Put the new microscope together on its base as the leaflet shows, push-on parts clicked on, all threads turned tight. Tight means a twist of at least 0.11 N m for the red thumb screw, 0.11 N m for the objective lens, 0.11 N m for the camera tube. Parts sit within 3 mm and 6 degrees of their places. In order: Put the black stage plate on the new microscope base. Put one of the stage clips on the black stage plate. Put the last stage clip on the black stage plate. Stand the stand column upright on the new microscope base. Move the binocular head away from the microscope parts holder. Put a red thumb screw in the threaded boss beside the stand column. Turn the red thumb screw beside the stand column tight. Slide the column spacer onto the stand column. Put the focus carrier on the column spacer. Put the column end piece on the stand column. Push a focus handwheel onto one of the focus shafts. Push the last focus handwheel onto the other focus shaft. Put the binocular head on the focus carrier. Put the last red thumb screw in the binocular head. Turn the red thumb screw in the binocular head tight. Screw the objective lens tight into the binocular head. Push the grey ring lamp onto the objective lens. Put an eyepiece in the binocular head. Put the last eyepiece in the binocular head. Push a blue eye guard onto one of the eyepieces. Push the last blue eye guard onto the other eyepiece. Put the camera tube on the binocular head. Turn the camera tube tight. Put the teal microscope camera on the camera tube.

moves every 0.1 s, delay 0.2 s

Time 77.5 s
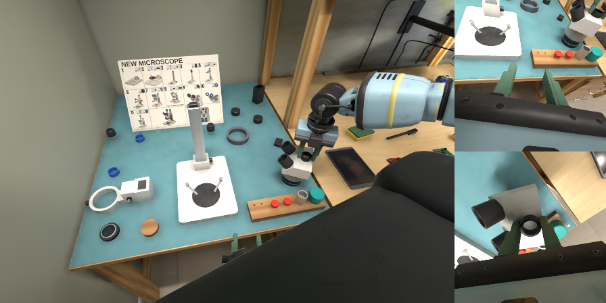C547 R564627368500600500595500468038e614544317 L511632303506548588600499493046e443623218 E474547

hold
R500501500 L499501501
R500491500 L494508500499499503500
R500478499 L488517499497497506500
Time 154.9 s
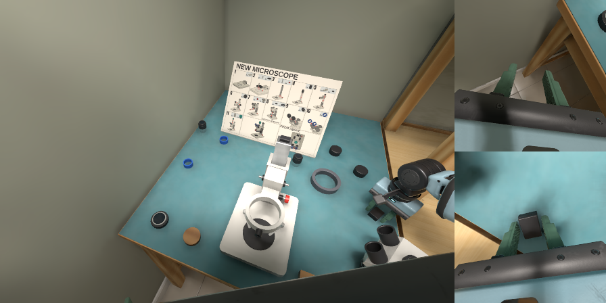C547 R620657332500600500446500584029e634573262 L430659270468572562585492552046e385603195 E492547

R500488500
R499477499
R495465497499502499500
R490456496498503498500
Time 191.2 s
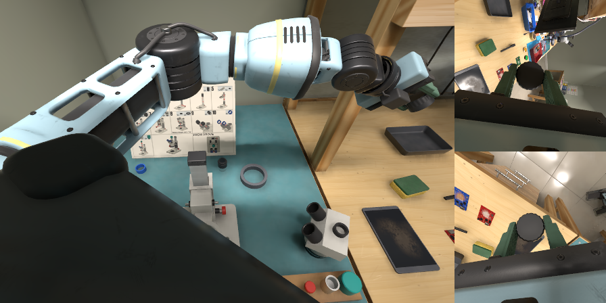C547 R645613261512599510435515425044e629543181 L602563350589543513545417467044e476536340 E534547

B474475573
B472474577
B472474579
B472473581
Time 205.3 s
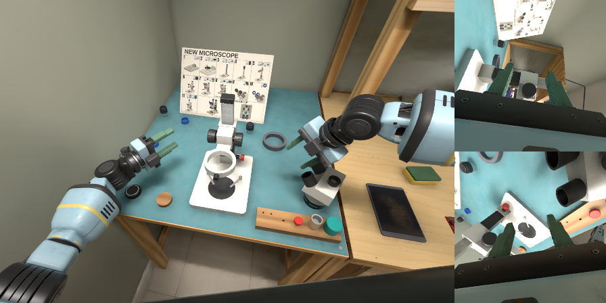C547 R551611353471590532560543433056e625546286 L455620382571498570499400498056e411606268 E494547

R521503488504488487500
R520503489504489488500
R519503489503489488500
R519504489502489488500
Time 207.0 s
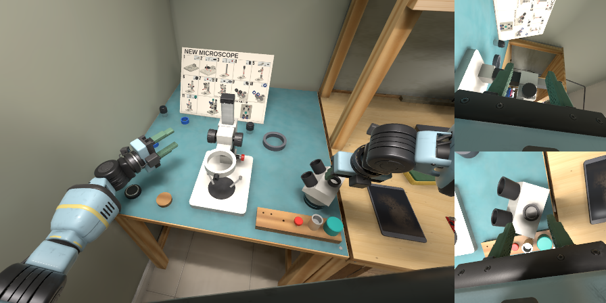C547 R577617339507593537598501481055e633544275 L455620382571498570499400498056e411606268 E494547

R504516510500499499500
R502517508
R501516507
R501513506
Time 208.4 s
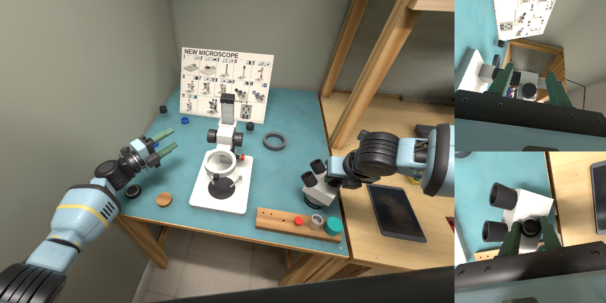C547 R579626344507593537598500482034e631547279 L455620382571498570499400498056e411606268 E494547

R497485500499497500500
R491477501499494499500
R484477501498489499500
R479479500497485498500e494489509
R477479501497483498500e492489511
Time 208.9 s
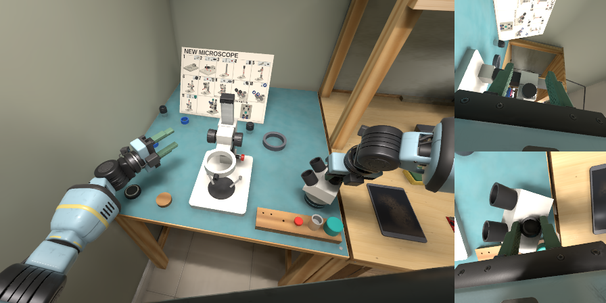C547 R577621344506594535599498489034e630545280 L455619382571498570499400498056e411606268 E494547

R476480501497482499500e491490511
R476482501497482499500e490492512
R474480502497482499500e488491514
R472480502497483500500e487491514
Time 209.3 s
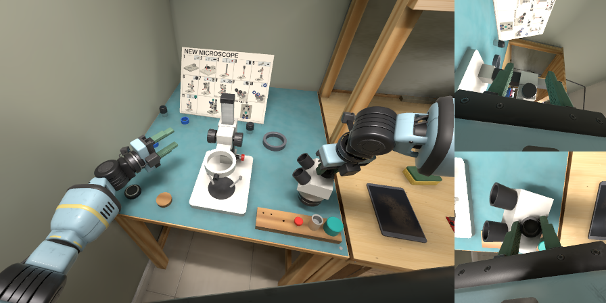C547 R567613344500596529599495515034e626540285 L455620382571498570499400498056e411606268 E494547

R471478502498482500500e487490513
R472479502498482500500e485491514
R471479503497482500500e484491515
R471478504498483500500e482491515
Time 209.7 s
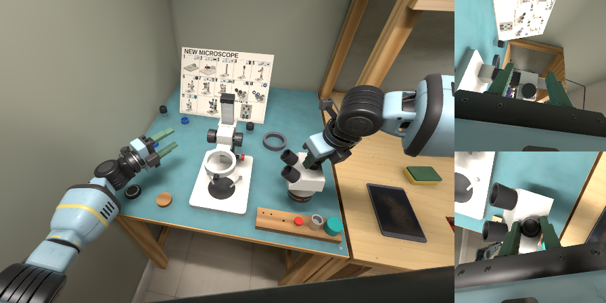C547 R555606345494597524591495542034e620536292 L455620382571498570499400498056e411606268 E494547

R470478503498482501500e482491514
R470477504499482501500e482491513
R471479505499482501500e481492513
R471478506499482502500e480493513
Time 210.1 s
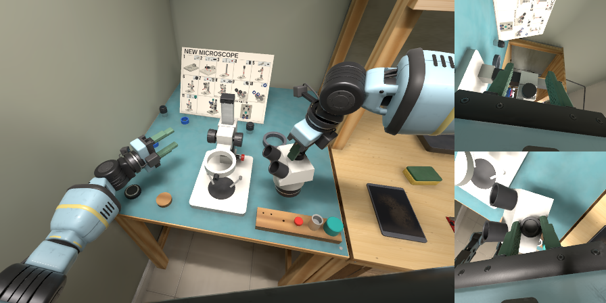C547 R542597347488598517576497565034e612533298 L455620382571498570499400498056e411606268 E494547

R472479506498483502500e480494512
R471479507499482502500e478494512
R472479508500482502500e478494511
R472480508500482503500e477496511
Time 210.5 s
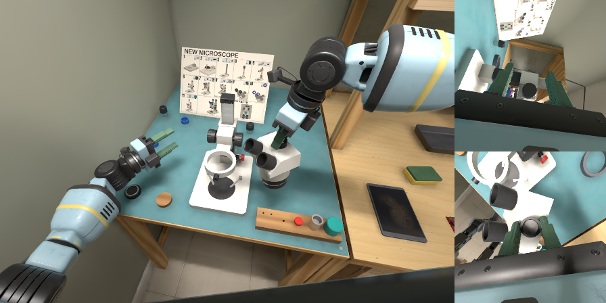C547 R528588351482598511552500585034e602530304 L455620382571498570499400498056e411606268 E494547

R473481508499482503500e476497511
R473481509500482503500e476497510
R474484508500482503500e476499509
R475485506501483504500e477500508
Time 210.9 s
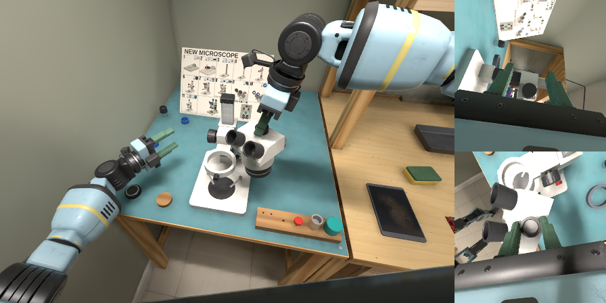C547 R517581354477597505530502595034e592529309 L455620382571498570498400498056e411606268 E494547

R477487505501483504500e479501507
R480491505500484503500e479502506
R481493504500485504500e482503505
R481493503501485505500e483502504
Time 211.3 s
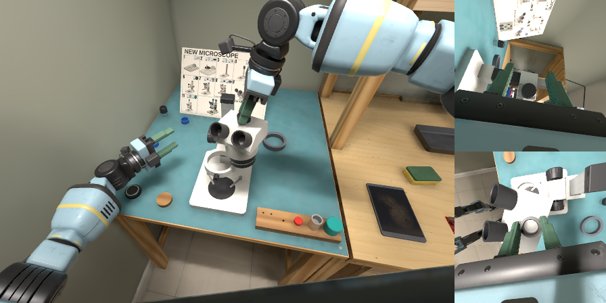C547 R506577357472596499503502600034e582530312 L455620382571498570499400498056e411606268 E494547

R482497502501484504500e483505504
R482498501501483505500e483506504
R486504501501486504500e487508503
R491509500501491503500e492508502
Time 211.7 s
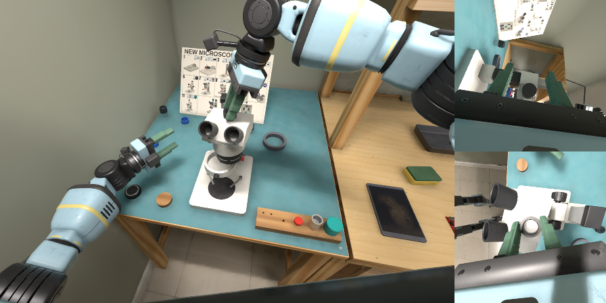C547 R497576359467594492476499597034e575532314 L455620382571498570499400498056e411606268 E494547

R497510500e497507501
Re499503500
R500498499
R500497499
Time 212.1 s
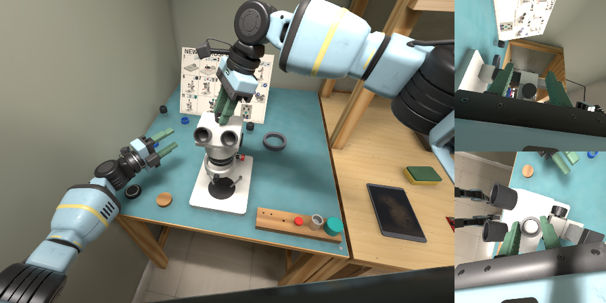C547 R495580359465593491468497595034e572535315 L455620382571498570499400498056e411606268 E494547

R500498499499499500500
hold
hold
R500503499500500501500
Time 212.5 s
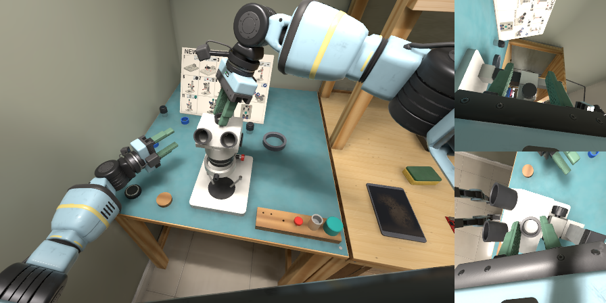C547 R495580359466593490467498594034e572535315 L455620382571498570498400498056e411606268 E494547

R499509498
R499512498500500500500
R500508499
R501503499
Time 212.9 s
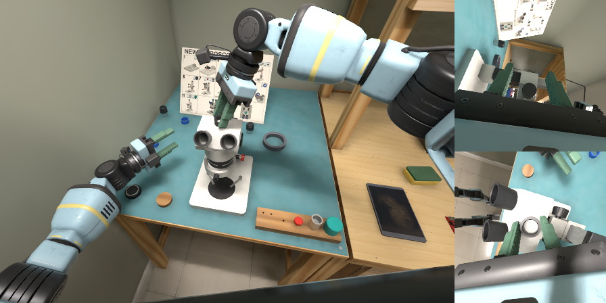C547 R494584359465593491467497594034e572538315 L455620382571498570499400498056e411606268 E494547

R501499500
hold
R500497499
R500498499
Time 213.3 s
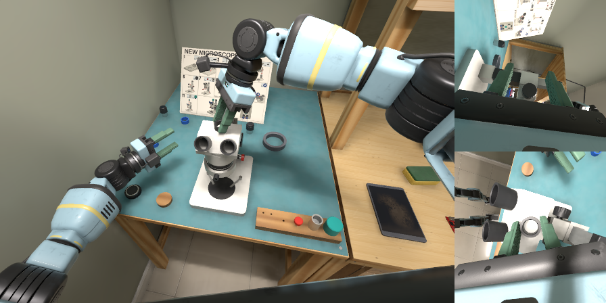C547 R494586359465593491467497594034e573539315 L455620382571498570499400498056e411606268 E494547

R501504500
R501510500e501503500
R501512500e501504500
R500509500e500505500
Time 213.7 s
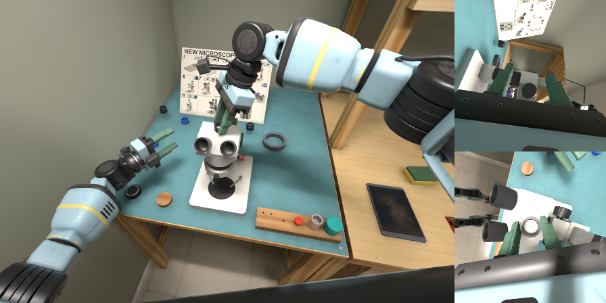C547 R494589359465593491467497594034e573540315 L455620382571498570499400498056e411606268 E494547

R500507500e500504500
R500505500e500503500
R500501500e500501500
Re501501499
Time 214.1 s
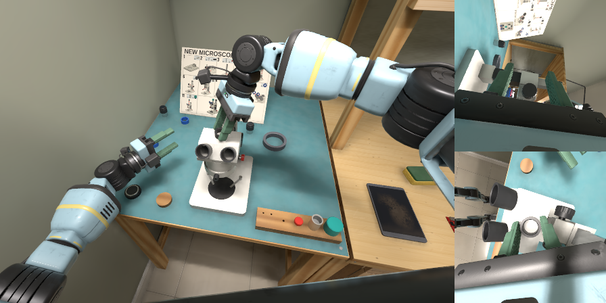C547 R494593359465593491467497594034e573541315 L455620382571498570499400498056e411606268 E494547

hold
hold
R500503499500500500510
hold
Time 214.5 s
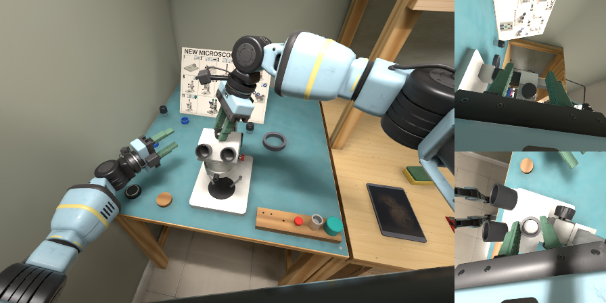C547 R494593359465593491467497594034e572542315 L455620382571498570499400498056e411606268 E494547

hold
hold
R501499501
R504490502
R508479501
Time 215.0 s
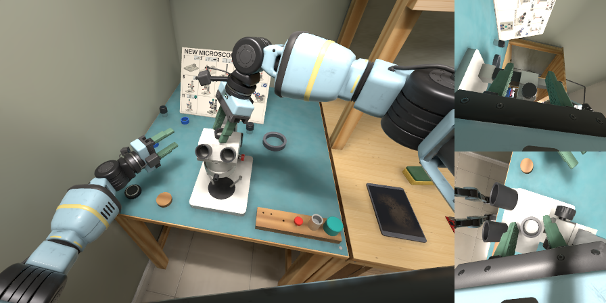C547 R494593359465593491467497594044e573542315 L455620382571498570499400498056e411606268 E494547

R512477495501500499500
R515485488501500497500e517486496
R523496480501500494500
R533506474501500492500
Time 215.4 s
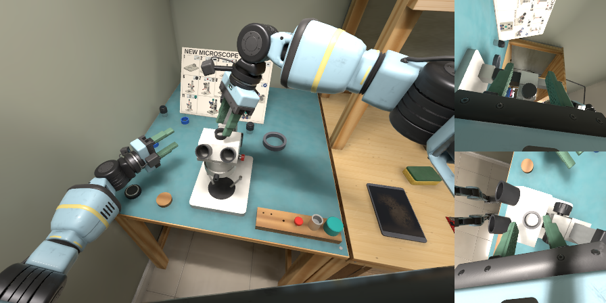C547 R498586358466594492467497594044e578537314 L455620382571498570499400498056e411606268 E494547

R541517474502500492500
R544522478502500493500
R543529479501500493500e534504487
R539533480501500493500
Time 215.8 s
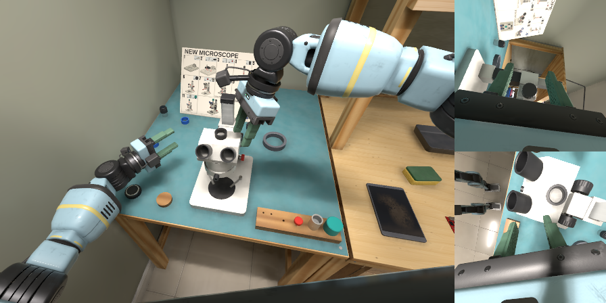C547 R513590348477597495467497594044e593537310 L455620382571498570498400498056e411606268 E494547

R535537480501500494500
R533539480501500494500
R531541480501500495500
R529542481501500495500
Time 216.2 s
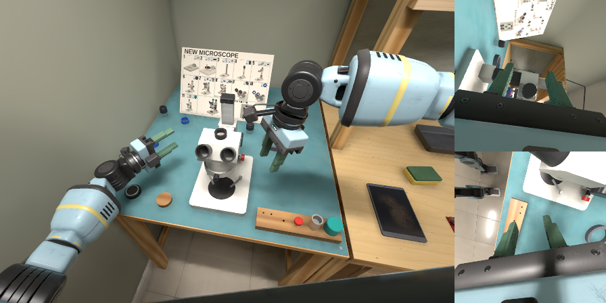C547 R531608337487599497467499595044e605541304 L455620382571498570499400498056e411606268 E494547

R528543481501500495500e515513488
R527543481501500495500e513512489
R526542482502500496500e512514489
R524540484501500496500
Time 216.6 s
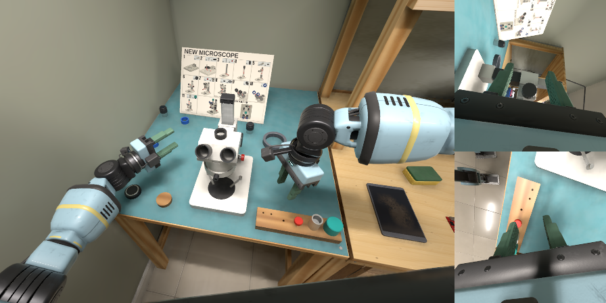C547 R542624330494600498467499595044e613548298 L455620382571498570499400498056e411606268 E494547

R518530488501500497500
R513521491501500498500
R506510496
hold
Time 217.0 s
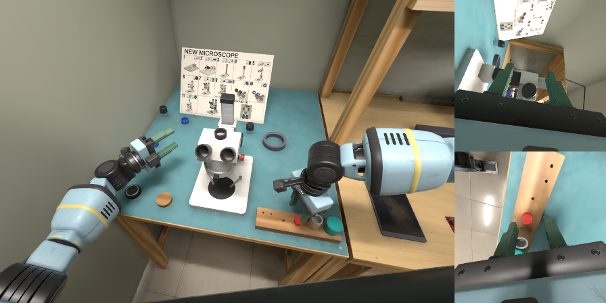C547 R551640324499600500467500595044e616554295 L455620382571498570499400498056e411606268 E494547

hold
hold
hold
R501506500500500499492
R502513500
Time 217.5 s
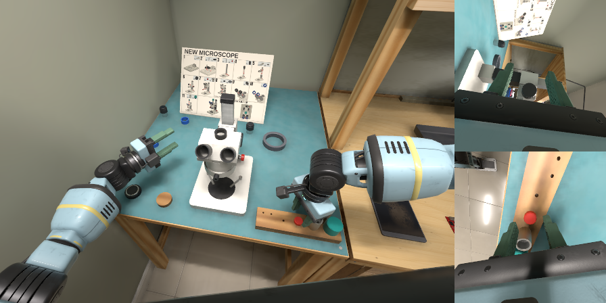C547 R552641323499600500467499595044e616554294 L455620382571498570499400498056e411606268 E494547

R501517500499500499500
R500516500
R500514500
R501512500
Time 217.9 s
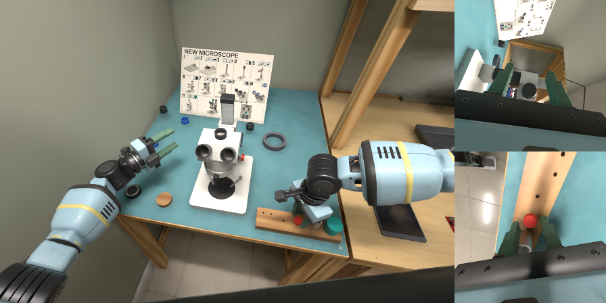C547 R553648323501600499467501595036e614557295 L455620382571498570499400498056e411606268 E494547

hold
R500502500
R499500500
hold
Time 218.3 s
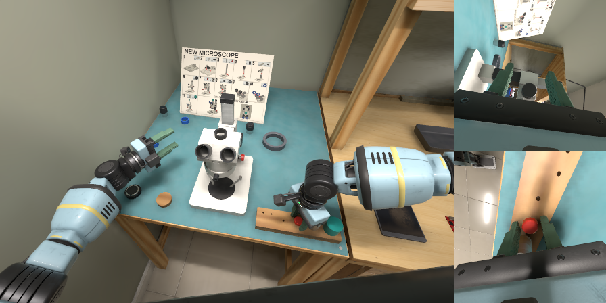C547 R553651323501600500467501594036e614559295 L455620382571498570499400498056e411606268 E494547

hold
hold
R500500500500500500480
hold
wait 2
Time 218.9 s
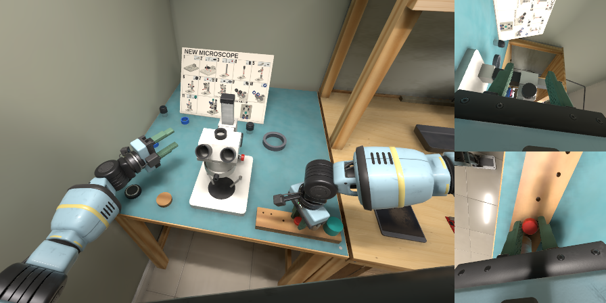C547 R553651323501600500467501594025e614559296 L455620382571498570499400498056e411606268 E494547

R500494500
R500483500
R499478501504497499500e505486499
R498482502509493498500
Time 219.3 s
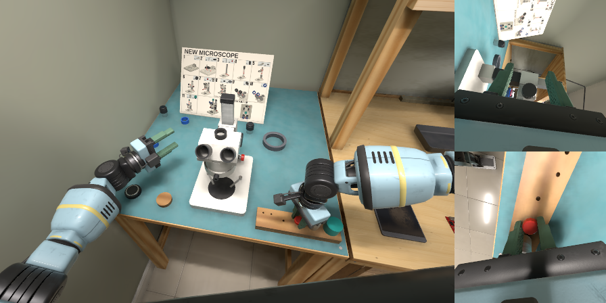C547 R553647323500600500467501594024e615557295 L455620382571498570499400498056e411606268 E494547

R495487503513491497500
R494493504515490496500
R494496504515490496500
R494496503515489496500
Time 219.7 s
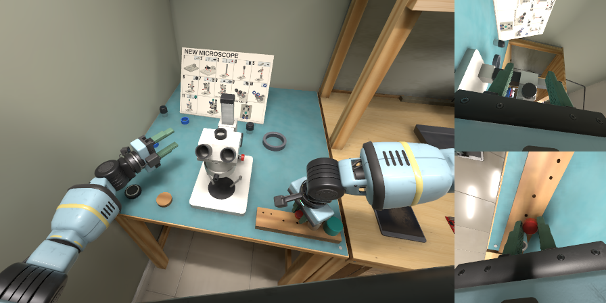C547 R551642325504598518455486588024e615554295 L455620382571498570499400498056e411606268 E494547

R494496503515489495500
R494496503515489495500
R495495503515490495500
R494495502515489495500
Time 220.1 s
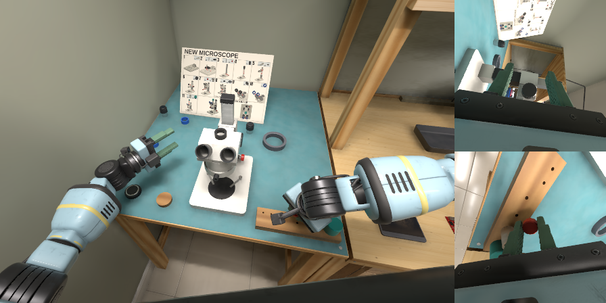C547 R549640326506591540440471575024e614556296 L455620382571498570499400498056e411606268 E494547

R494495501515489495500
R494495502515490494500e493505505
R494494502515490494500e492505505
R494493501515490495500e493507504
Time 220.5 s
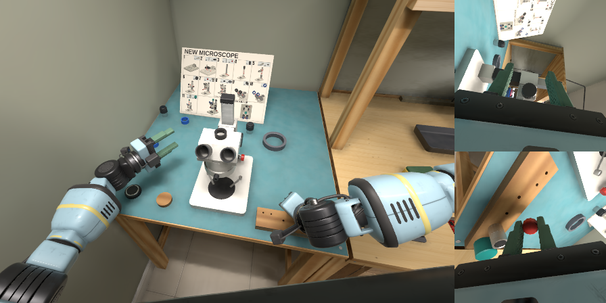C547 R546637327505580560427462556024e611559297 L455620382571498570499400498056e411606268 E494547

R494494500515490495500e497512499
R494494500516490495500e500518495
R494492500516490495500e502518492 L500498500500500500500
R494493499516490495500e505521489
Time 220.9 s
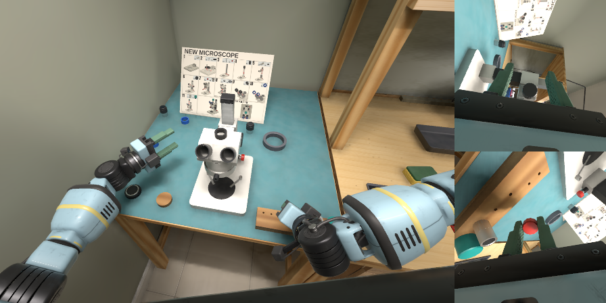C547 R543634327500561579415458532024e610564297 L455620382571498570499400498056e411606268 E494547

R493491499516490496500e507521485
R494492498516490497500e506518487
R493491498517491497500e505517487
R492491497517491497500e502517489
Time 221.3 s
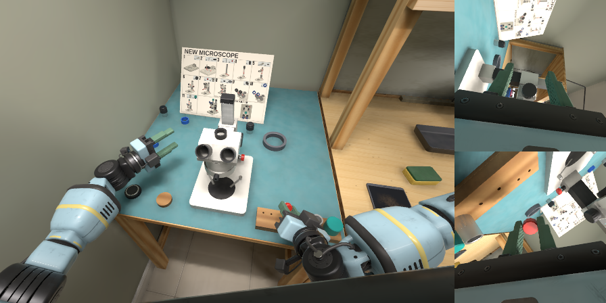C547 R541631326491544590410458512024e612572292 L455620382571498570499400498056e411606268 E494547

R490490497518492497500e500517489
R488490497518494496500e494518493
R484489498518496496500e487518498
R479490499517498495500e482522500
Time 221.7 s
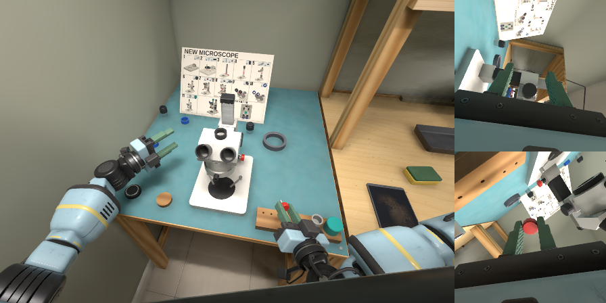C547 R536627325483520596407463491024e612580288 L455620382571498570499400498056e411606268 E494547

R472490500515502494500e473527501
R462489502513506492500e462535499
R454490505509510490500e454542493
R451493506504513489500e447544487
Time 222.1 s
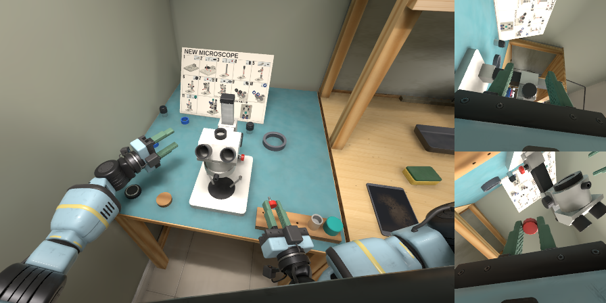C547 R524622325486499599404475486024e600592288 L455620382571498570499400498056e411606268 E494547

R450494506501515489500e440541482
R450495506499515490500e434535478
R454497504498514491500e436528475
R459498501498512492500e442521474
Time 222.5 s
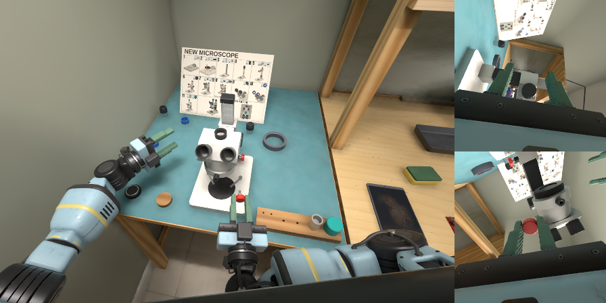C547 R502619328507496600401492507024e574609280 L455620382571498570499400498056e411606268 E494547

R471499503499508495500e459513478
R486500510499503498500e480507486
R497500512e495503493
hold
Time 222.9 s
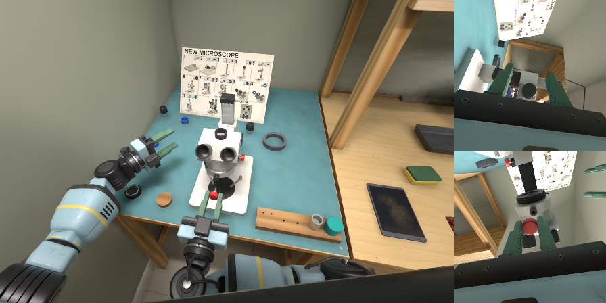C547 R490619331520498598402500520024e556616271 L455620382571498570499400498056e411606268 E494547

hold
hold
hold
R501500506500500499500
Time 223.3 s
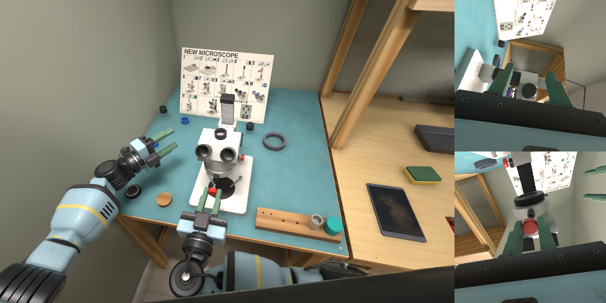C547 R490619332520498598402500520024e556616271 L455620382571498570499400498056e411606268 E494547

R501500511
R501500512
R501500510
R502499509
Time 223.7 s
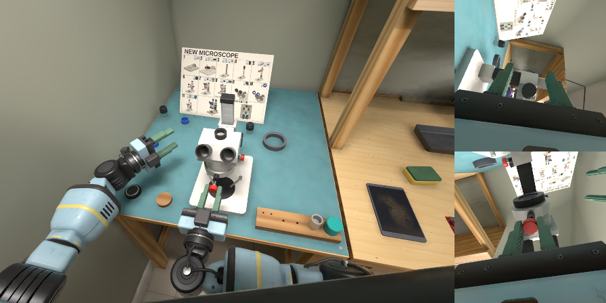C547 R490619336520497598402501520024e556615272 L455620382571498570499400498056e411606268 E494547

R502499508
R501500505
hold
hold
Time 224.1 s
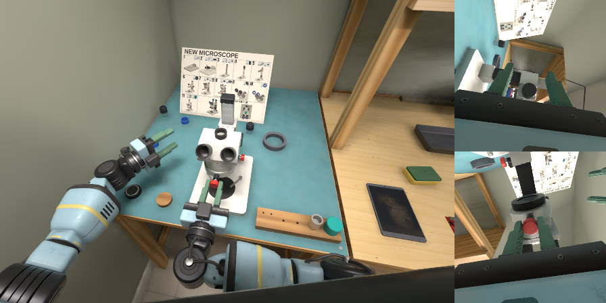C547 R491619338520498598402501520024e556615273 L455620382571498570499400498056e411606268 E494547

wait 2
R500500502501500504500
R500500502504500522500
R500500502508500542500
R501500502510500552500
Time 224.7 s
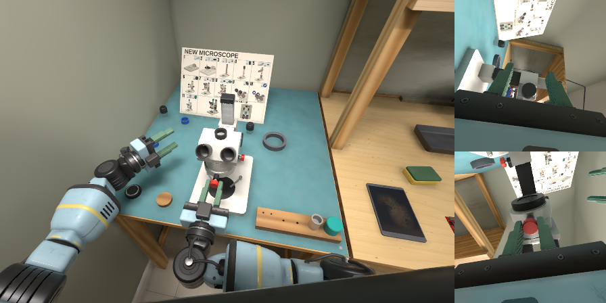C547 R491619338520498598402494520024e556615272 L455620382571498570499400498056e411606268 E494547

R501500502510500554500e498505490
R501500502510500553500
R501500502510500553500
R501500501510501554500
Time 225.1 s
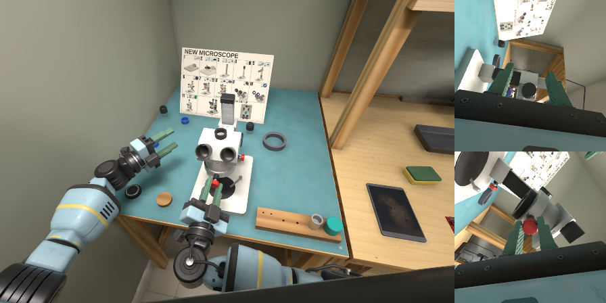C547 R491619338519498598433427511024e555618267 L455620382571498570499400498056e411606268 E494547

R502501501509501554500e496503491
R501501502509500554500
R501501502509500553500
R501501502509500553500
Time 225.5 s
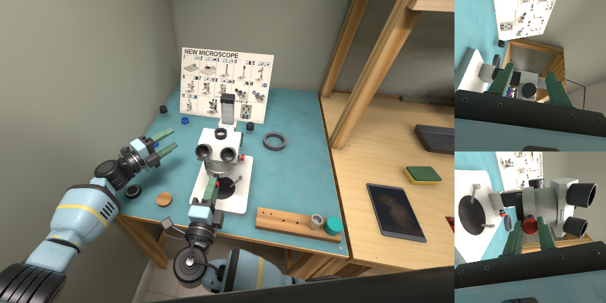C547 R491619339519497598507400496024e554619262 L455620382571498570499400498056e411606268 E494547

R501501502509500553500e498503492
R501501501509500553500
R501501502510500553500
R501501502510500553500e497501493 L500500501
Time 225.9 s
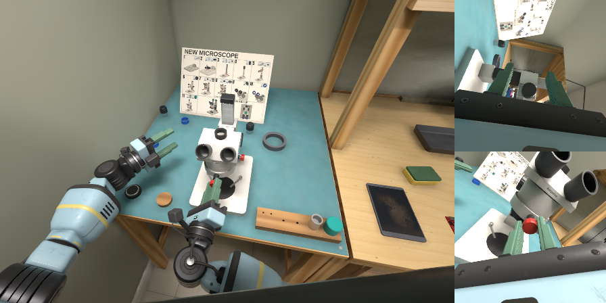C547 R491619338520498598581445483024e552621258 L455620382571498570499400498056e411606268 E494547

R501501502510500552500
R501501502510500553500
R501501501509500553500
R501501501509500554500e497501495
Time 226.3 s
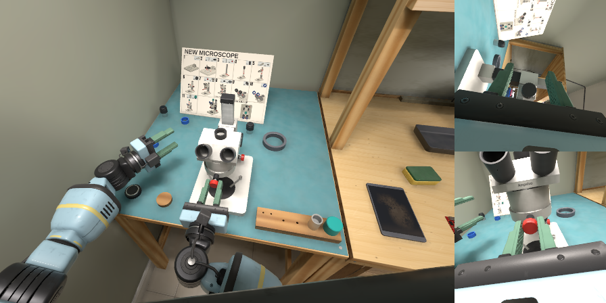C547 R490619339519498598598512482024e551622255 L455620382571498570499400498056e411606269 E494547

R501501502509501554500
R501501502509501553500
R501501501509500550500
R501501501505500531500
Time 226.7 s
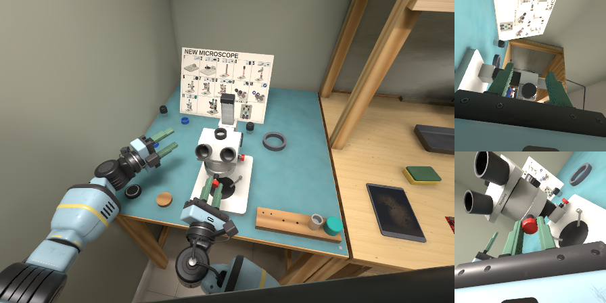C547 R491619339519498598559581491024e550622252 L455620382571498570499400498056e411606269 E494547

R500501501501501512500
hold
hold
R500501499
